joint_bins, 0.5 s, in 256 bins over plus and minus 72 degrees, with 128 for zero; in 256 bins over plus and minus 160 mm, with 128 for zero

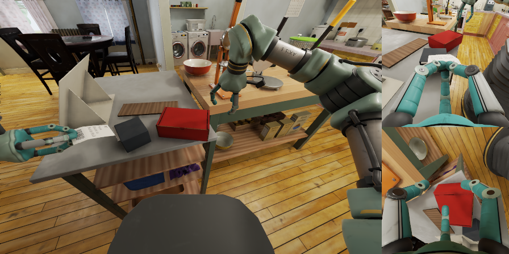R joints 103 29 -79 90 -134 126 64, 560 -139 1004, 21 -1 -98, -66 74 -15, 71, tips 0 -44 147, 37 21 147, -37 22 147. L joints 110 106 -107 114 -39 59 -149, 380 375 998, 53 -82 -20, -65 -55 52, 0, tips 0 8 146, 6 -2 146, -7 -4 147. Torso joints 243. Base. Head 0 42. Camera 107 6 1286, 74 0 -67, 0 -100 1

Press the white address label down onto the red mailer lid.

128 127 128 127 128 128 128 126 128 128 128 128 128 128 128 128 128 128 128 127 126 129 130 126 0 128 128 128 128 128 128 128 128 128 128 147 25 154 128 128
